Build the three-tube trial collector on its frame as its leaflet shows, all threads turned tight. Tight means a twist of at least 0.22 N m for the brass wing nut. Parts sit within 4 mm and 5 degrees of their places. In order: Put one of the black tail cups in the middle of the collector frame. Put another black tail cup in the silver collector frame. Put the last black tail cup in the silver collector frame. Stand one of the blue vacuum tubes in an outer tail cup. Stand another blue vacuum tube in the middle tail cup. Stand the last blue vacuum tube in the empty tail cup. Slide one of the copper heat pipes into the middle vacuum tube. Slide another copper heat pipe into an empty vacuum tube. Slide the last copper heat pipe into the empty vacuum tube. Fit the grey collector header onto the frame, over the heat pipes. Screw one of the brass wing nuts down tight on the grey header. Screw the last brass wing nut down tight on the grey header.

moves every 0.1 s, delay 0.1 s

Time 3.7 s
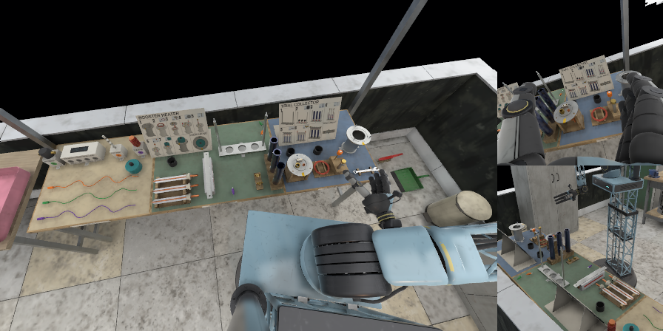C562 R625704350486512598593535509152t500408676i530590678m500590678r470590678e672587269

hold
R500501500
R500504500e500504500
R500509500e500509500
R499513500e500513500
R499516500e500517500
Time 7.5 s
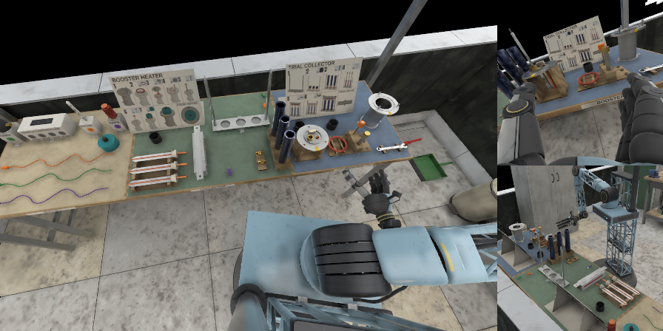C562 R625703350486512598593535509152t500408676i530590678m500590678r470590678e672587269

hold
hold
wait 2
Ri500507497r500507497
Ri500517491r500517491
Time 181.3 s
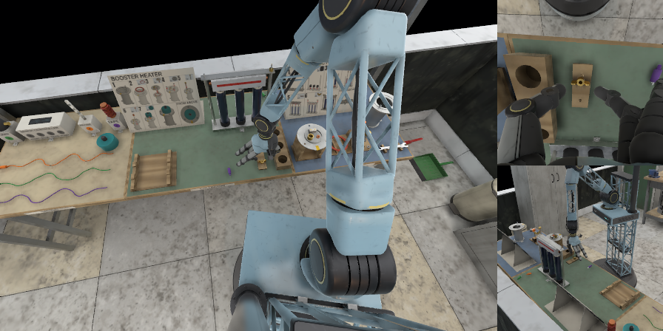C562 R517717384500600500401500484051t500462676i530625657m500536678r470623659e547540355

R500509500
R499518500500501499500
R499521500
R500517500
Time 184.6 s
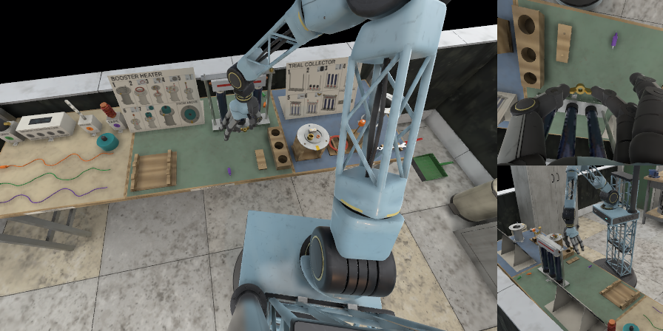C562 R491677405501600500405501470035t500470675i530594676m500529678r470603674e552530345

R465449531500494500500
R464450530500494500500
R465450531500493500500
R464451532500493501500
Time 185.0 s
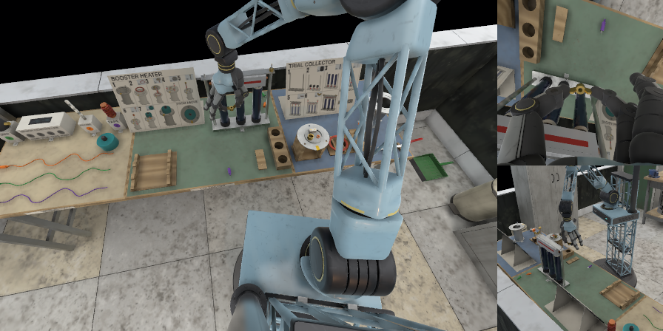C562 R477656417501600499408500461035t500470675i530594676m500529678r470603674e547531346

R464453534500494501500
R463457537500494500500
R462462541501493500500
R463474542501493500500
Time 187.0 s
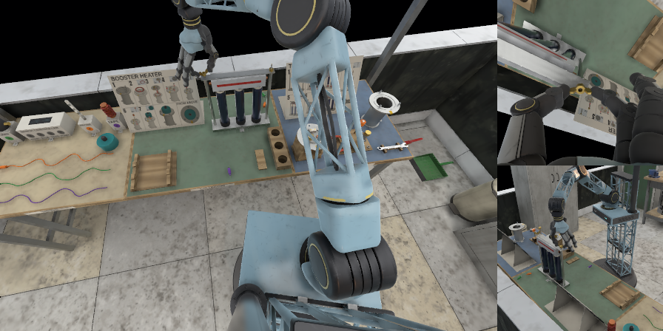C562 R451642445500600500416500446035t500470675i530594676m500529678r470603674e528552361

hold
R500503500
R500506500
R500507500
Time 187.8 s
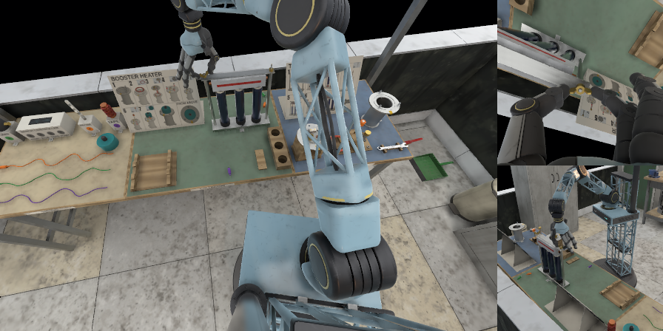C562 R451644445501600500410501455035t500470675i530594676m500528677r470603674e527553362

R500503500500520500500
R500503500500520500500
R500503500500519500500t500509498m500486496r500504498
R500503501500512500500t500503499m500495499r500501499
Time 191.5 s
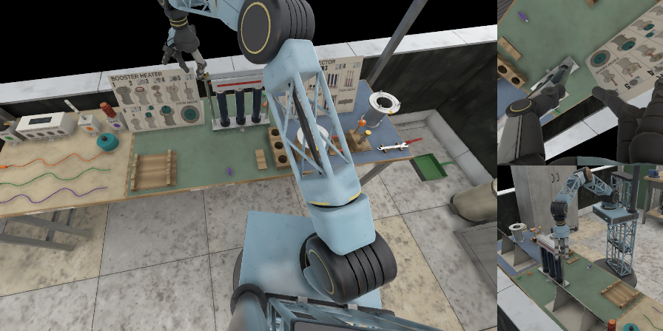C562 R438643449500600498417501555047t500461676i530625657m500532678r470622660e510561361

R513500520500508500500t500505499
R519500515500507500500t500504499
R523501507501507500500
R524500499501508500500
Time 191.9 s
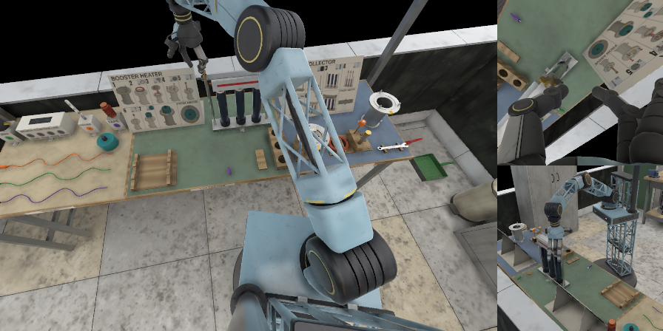C562 R443644456500600499424501565040t500468675i530625657m500532678r470622660e511563363

R521499491500508500500t500498501e521479495
R515500485500508500500t500497501
R507500482500508500500t500496501
R499499480500508500500t500495501
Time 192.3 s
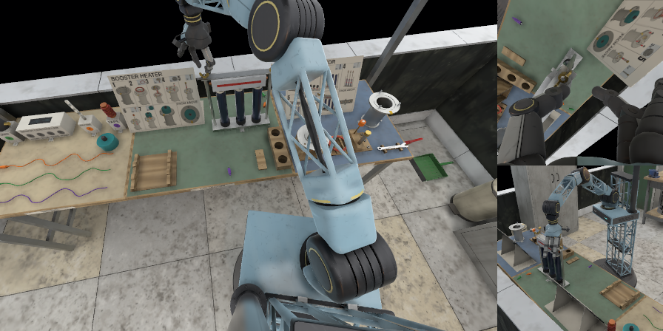C562 R451644452500600499432500574039t500469675i530625657m500532678r470622660e518554360

R491499484500508500500t500495501
R486500489500508500500t500495501
R482500496500508500500t500496501
R480500503500508500500
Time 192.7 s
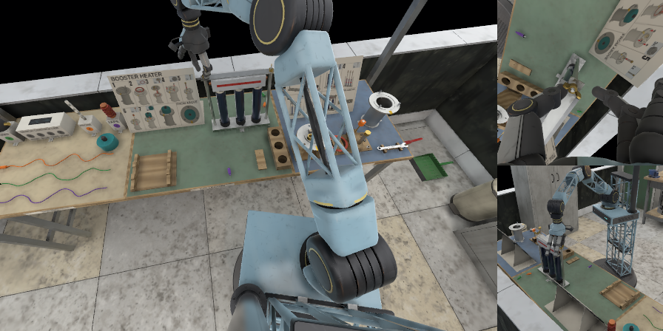C562 R447644447500600499441500581045t500464676i530625657m500532678r470622660e515552357

R483500511500508500500
R489500518500508500500t500502500
R497500521500508501500t500504500
R505501522500508501500
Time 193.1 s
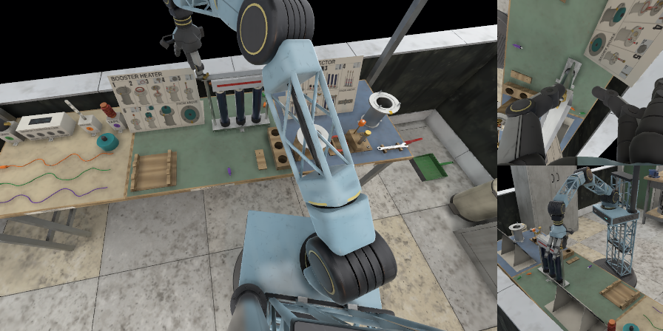C562 R442644452500600499451501587048t500460677i530625657m500532678r470622660e510560361

R513501519500508500500t500506499
R519500514500508500500
R524500506501507500500t500505499
R525499498501507500500
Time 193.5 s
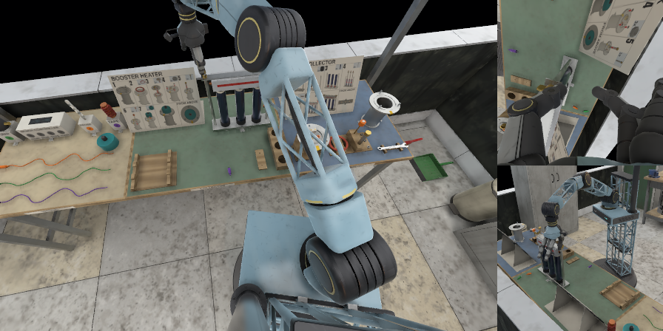C562 R447644458499600499463501593043t500466676i530625657m500532678r470622660e512563363

R521500490500508500500
R515500484500508500500t500499500
R508500480500508500500t500497500
R501499479500507500500t500496500
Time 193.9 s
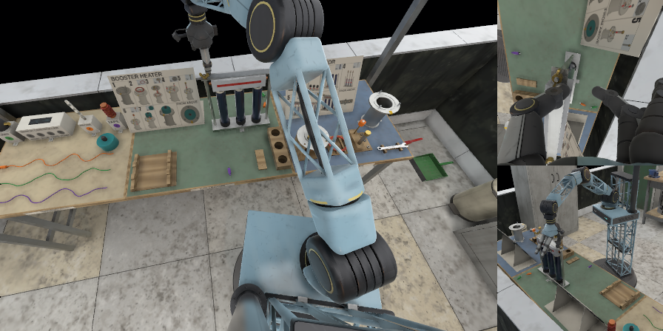C562 R454644454499600499474500596039t500470675i530625657m500532678r470622660e517553358

R492499482500507500500t500495501
R486500488500508500500t500495501
R482500495500508500500t500495501
R481500503500508500500
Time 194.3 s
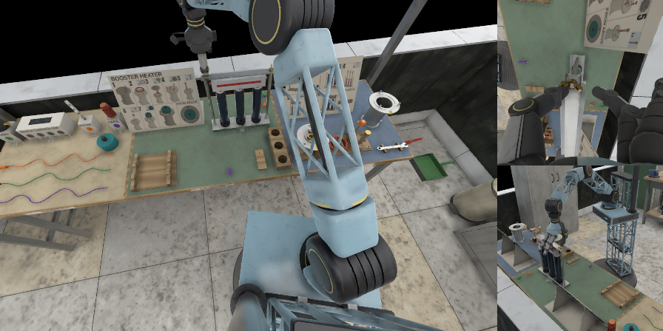C562 R451644448499600500485500599043t500466676i530625657m500532678r470622660e515550356

R484500511500508500500t500498500
R490501517500508500500
R498500520500508500500t500501500
R505500521500508500500t500503500
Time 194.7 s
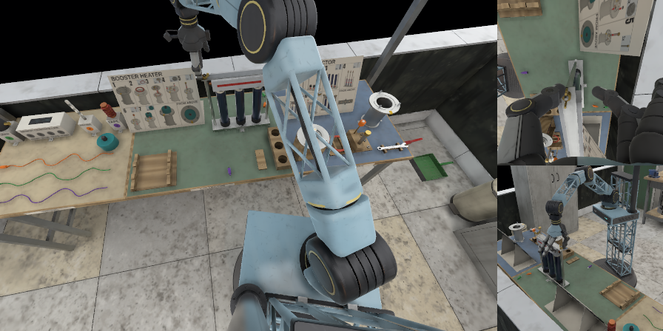C562 R446644453499600500496500600047t500461676i530625657m500532678r470622660e510558359

R514500518500509500500
R520500513500508500500t500505499
R523500505500508500500t500505499
R524500497500508500500t500504499
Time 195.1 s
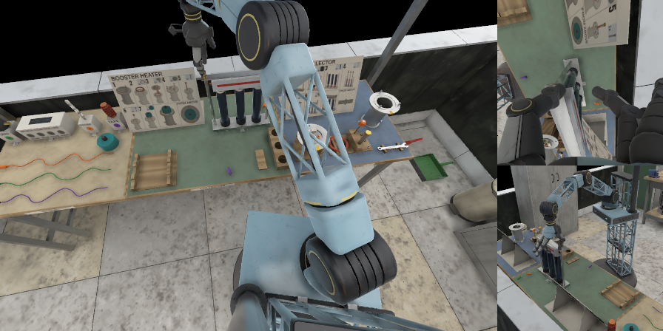C562 R451644459499600499509501600045t500463676i530625657m500532678r470622660e512560361

R521500488500508500500t500503499
R516500482501507500500
R508500478500507500500
R500500478500508499500t500498501
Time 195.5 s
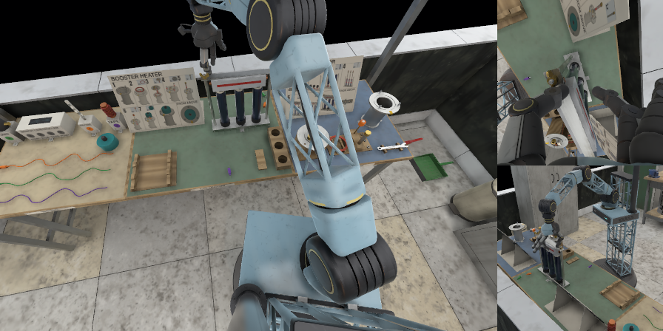C562 R459644454498600500521500598040t500469675i530625657m500532678r470622660e517550356

R492500481500508499500
R486499485500507500500t500496502
R489500492t500495502
R495500498500502500500
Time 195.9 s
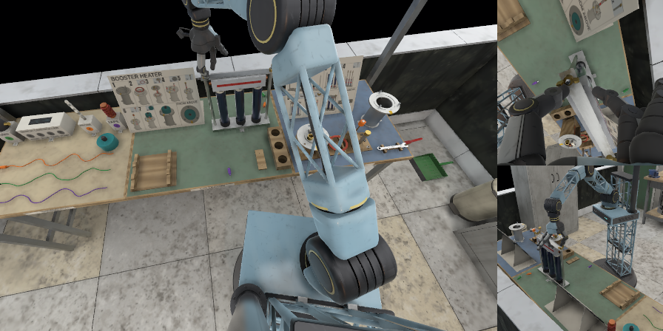C562 R455644448499600500531500595041t500468676i530625657m500532678r470622660e515546353

Rt500496501
hold
Rt500497500
R493500502500503500500
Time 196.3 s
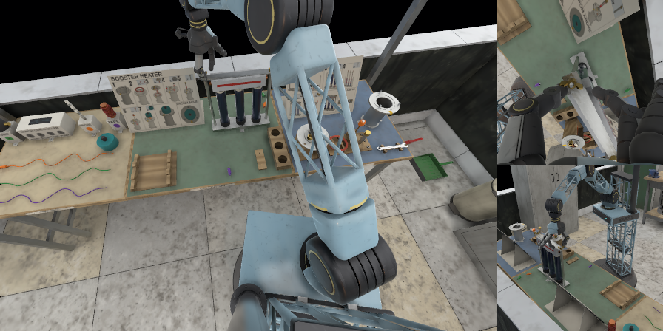C562 R455644448499600500532500595044t500465677i530625657m500532678r470622660e515546352

R487500504500506500500
R488500503
R495500502500502500500t500500499
Rt500501499
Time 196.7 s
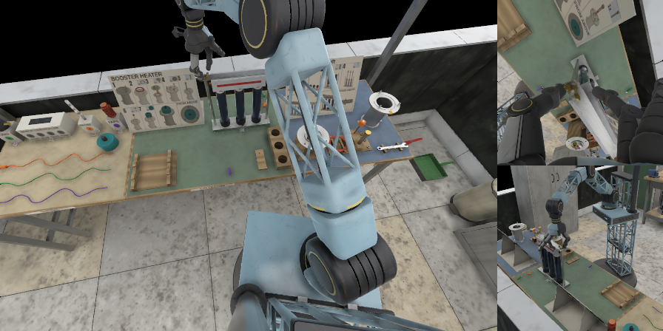C562 R451644449499600500537500593046t500462677i530625657m500532678r470622660e512549353

Rt500502499
Rt500501499m500499500r500503497
R501499498t500501500m500496501
R501500497m500492500
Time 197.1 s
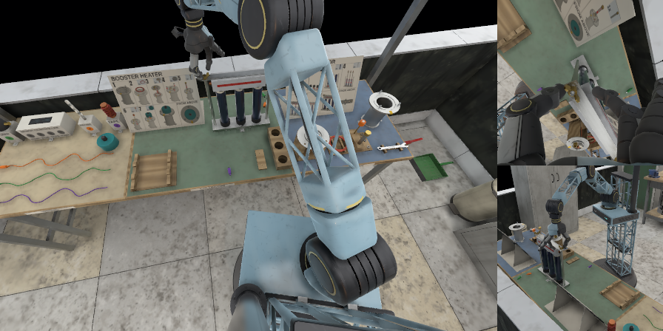C562 R451644449499600500537500593046t500462676i530625657m500532678r470621660e512548353

R500500496t500500501m500489500
R500500496t500499500m500488500
R500500496500502500500t500506499i500499501m500494498r500503497
R500500495500504500500t500502500i500501500m500499500r500504496e503498499
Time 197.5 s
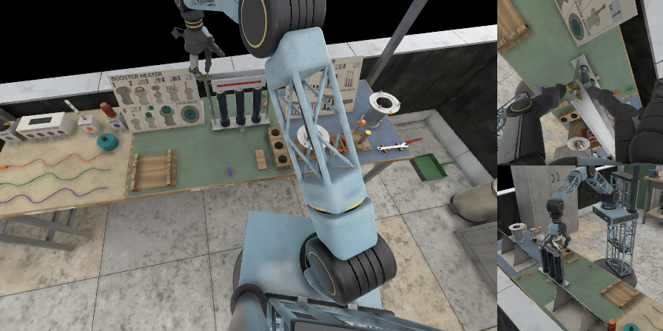C562 R451644447499600500538500593034t500462676i530625657m500520678r470621660e512547352

R500500495500507500500t500505500m500499500
R501500496500509500500t500507500m500498501
R501500497500513500500t500510500
R500500498500517500500t500512500
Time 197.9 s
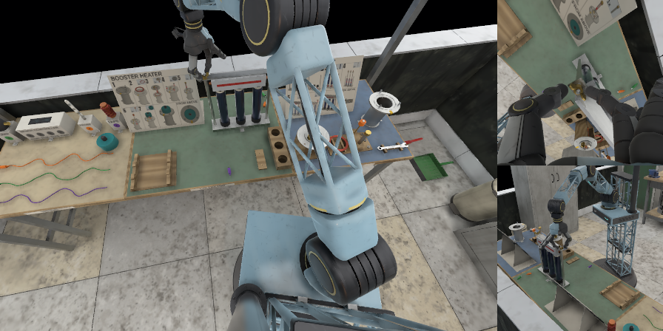C562 R451644445499600500548500588027t500468676i530624657m500518678r470620661e512545351

R500500499500522500500t500503499i500500499m500497499r500504496
R500499499500527500500t500507497i500498502m500485494r500502498
R500500500500531500500t500512495i500494505m500475489r500497502
R500500499500533500500t500513495i500492506m500475489r500494505
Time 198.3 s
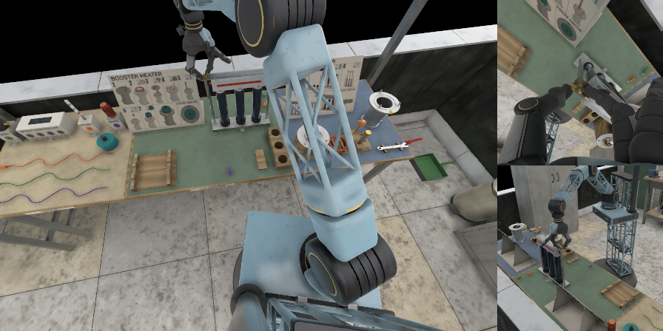C562 R451644445499600501575500566016t500475675i530621660m500515677r470619662e509545349

R499499499500533500500t500512496i500491507r500493505
R498499499500534500500t500512496i500492506m500478491r500495503
R498500499500534500500t500511496i500492505m500480491r500496503
R498500500500534500500t500510497i500493505m500480492r500494504
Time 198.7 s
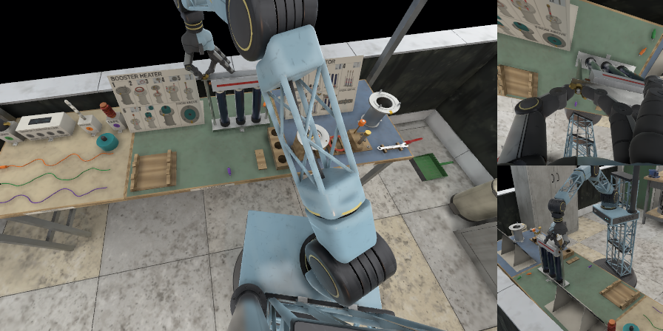C562 R452644445499600501598501522011t500478674i530612668m500513677r470610669e505544346

R498500500500534500500t500508497i500494504m500482492r500493504
R498500501500534500500i500494503m500483493r500497502
R498500501500535500500t500507498i500499500m500484493r500498501
R498500501500535500500t500506498i500499500m500484494r500497501
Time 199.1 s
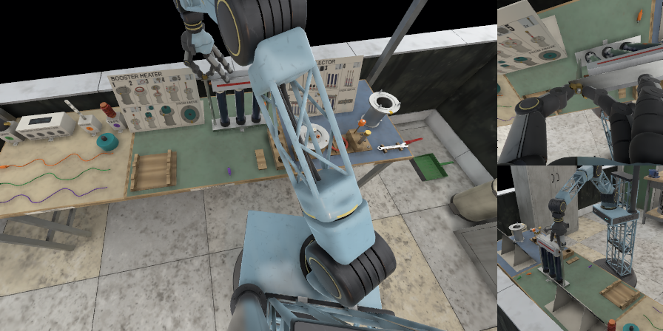C562 R452644445500600501597500474012t500478674i530603673m500514677r470605672e501545344

R498500501500535500500i500496502m500485494r500498501
R498500501500533500500t500505498r500497501
R499500501501522500500i500495503m500485494r500496502
R499500501501510500500i500496502r500496502
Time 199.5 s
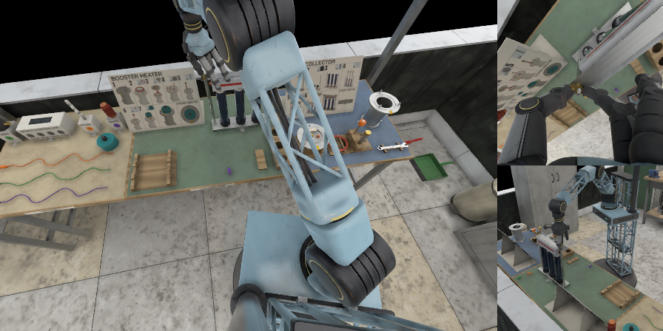C562 R451644445501600501575500434014t500478675i530600674m500515678r470602673e497545342

Rr500496502
Ri500499500r500497501
R499500502500503501500t500504499m500488496
Rt500501500m500496499r500501500
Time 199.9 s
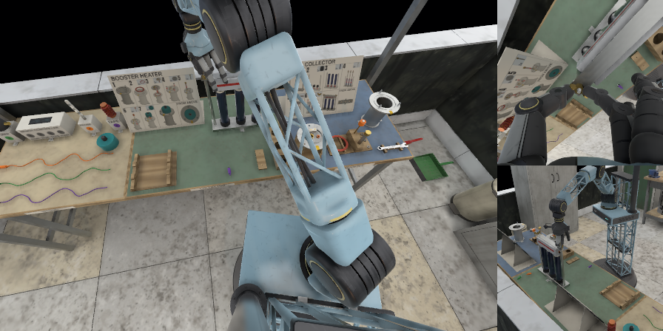C562 R452644445501600501574500432014t500477675i530597675m500515678r470597676e497545342

Rt500499500m500501500r500503499
Rr500502499
Rt500499500
Rt500498500m500500499
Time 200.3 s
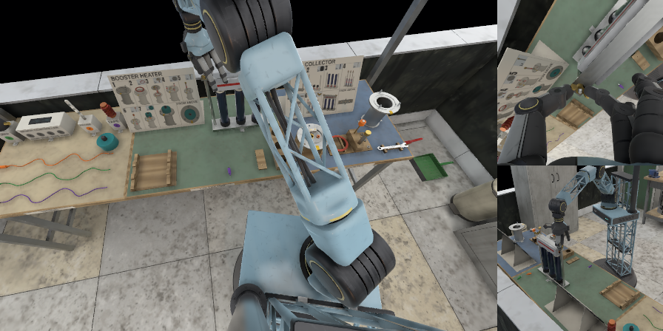C562 R451644445500600501573501432018t500476675i530598675m500517678r470599675e497545342

Rt500496500m500502500
Rt500491500i500509495m500508500r500509495
Rt500486500i500516491m500516500r500516490
Rt500484500i500516490m500519499r500518488
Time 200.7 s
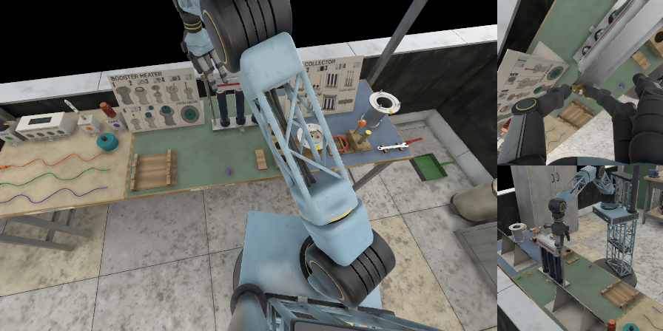C562 R451644445500600501572501431032t500469675i530605671m500524678r470606671e497545342

Rt500491501i500516489m500512500r500516489
Rt500498500i500512490m500503500r500511492
Rt500503501i500510492m500498501r500507494
Rt500505500r500504497
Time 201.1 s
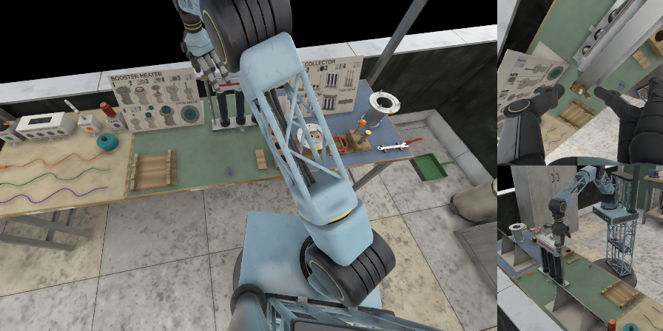C562 R451644445500600501572501431050t500461676i530621660m500535678r470622659e497545342

Rm500498500
Rt500503500i500501499
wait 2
R500489500t500497500m500503500
R501477499t500498500m500502500
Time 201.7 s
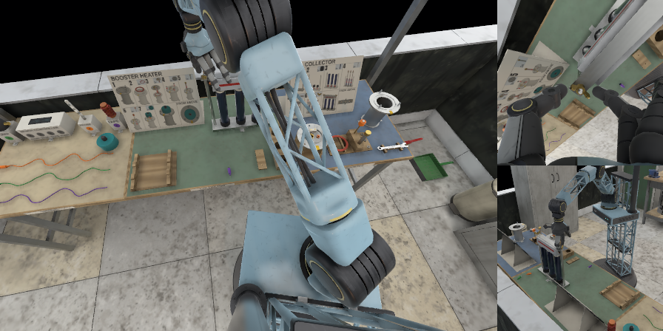C562 R451644445500600501572501430044t500465676i530624657m500533678r470625657e498545342

R503466495t500495500m500505500
R507464488t500492500m500507500
R513467477t500490500m500510500
R519472466t500488500m500512500
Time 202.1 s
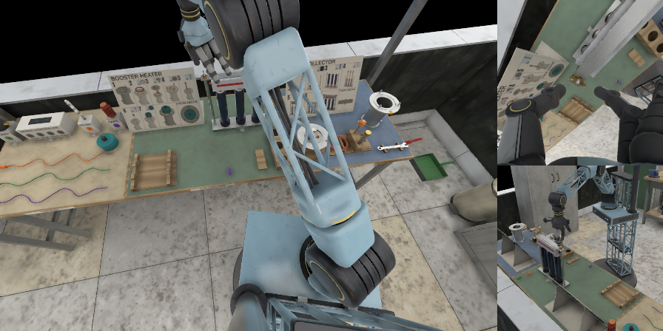C562 R453630441500600501572501430055t500460676i530625657m500538678r470625657e501537335

R524480459t500489500m500511500e522461465
R525487456m500507500
R525493457
R522495460
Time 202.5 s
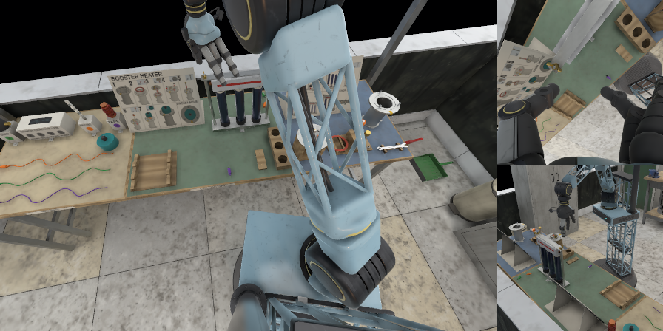C562 R463623424499600502572502430078t500449676i530625657m500550678r470625657e510521320

R517497469
R513499478
R507500489
hold
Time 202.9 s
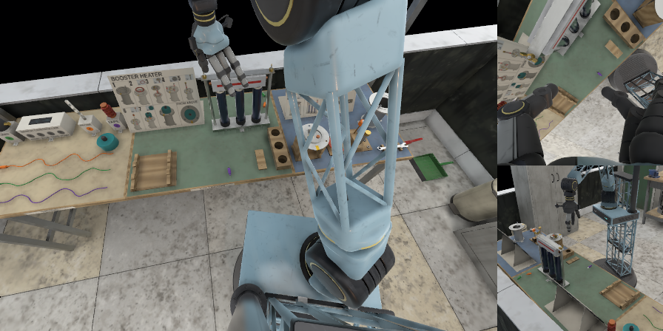C562 R469622412500600502572502430079t500448676i530625657m500550678r470625657e515515312

R500500500
hold
hold
hold
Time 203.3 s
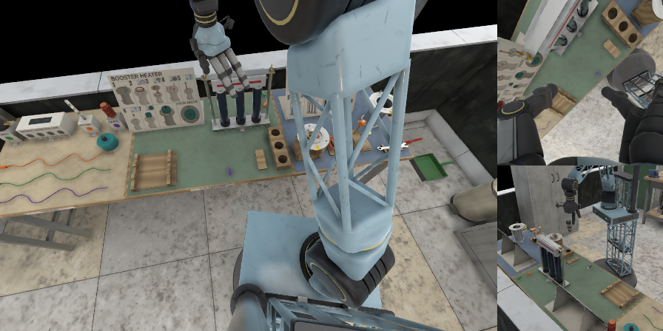C562 R470622412500600501572501430079t500447676i530625657m500550678r470625657e515515312

hold
hold
hold
hold
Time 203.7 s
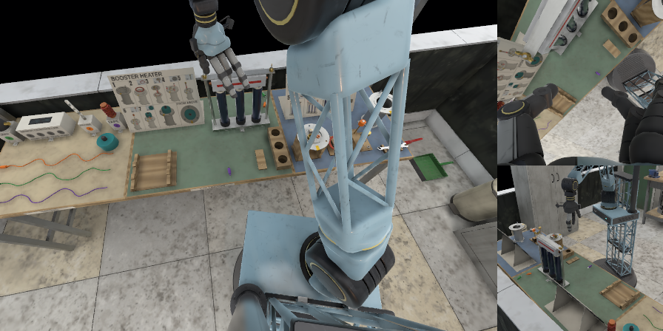C562 R470622412500600501572501430079t500447676i530625657m500550678r470625657e515515312

hold
hold
hold
hold
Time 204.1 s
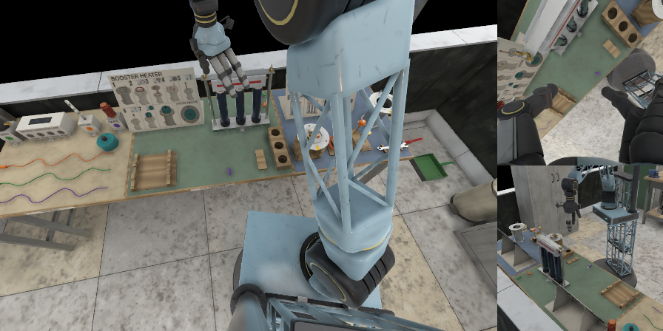C562 R470622412500600501572501430079t500447676i530625657m500550678r470625657e515515312

done
